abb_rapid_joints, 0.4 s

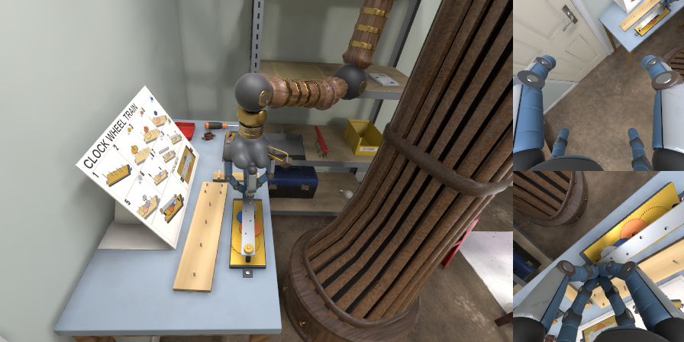R joints -9 2 -13 101 1 -103 33, 521 -73 79, 0 0 -100, 98 -21 0, 6, tips 0 -13 175, 14 -1 177, 0 13 175, -13 -1 176. L joints 101 50 -46 132 83 -115 86, 427 566 582, 49 -16 -86, -27 -96 2, 195, tips 0 110 179, 110 0 179, 0 -110 179, -110 0 179. Torso joints 575. Camera 720 447 575, -31 -73 -61, -94 35 6
T_ROB_R: MoveAbsJ [-8.6,2.3,-12.5,101.0,0.6,-103.2,33.2], vmax, fine, tool0;
T_ROB_R: g_MoveTo 5.8;
T_ROB_R: Set_thumb [0.0,-12.6,174.5];
T_ROB_R: Set_index [14.2,-1.2,176.6];
T_ROB_R: Set_middle [0.3,12.8,175.3];
T_ROB_R: Set_ring [-13.3,-0.7,176.3];
T_ROB_L: MoveAbsJ [100.6,50.4,-45.9,132.1,83.4,-114.8,86.5], vmax, fine, tool0;
T_ROB_L: g_MoveTo 195.4;
T_ROB_L: Set_thumb [0.0,109.8,178.8];
T_ROB_L: Set_index [109.9,0.0,178.8];
T_ROB_L: Set_middle [0.0,-109.9,178.8];
T_ROB_L: Set_ring [-109.9,0.0,178.8];
Set_torso [575.1];

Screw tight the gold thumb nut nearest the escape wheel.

T_ROB_R: MoveAbsJ [-9.7,2.3,-11.6,100.5,0.4,-102.9,71.8], vmax, fine, tool0;
T_ROB_R: g_MoveTo 0.5;
T_ROB_R: Set_thumb [0.0,-6.7,170.9];
T_ROB_R: Set_index [-3.5,0.3,166.1];
T_ROB_R: Set_middle [-0.1,-1.3,166.8];
T_ROB_R: Set_ring [3.0,0.4,166.7];
T_ROB_L: MoveAbsJ [100.6,50.5,-45.9,132.0,83.4,-114.8,86.5], vmax, fine, tool0;
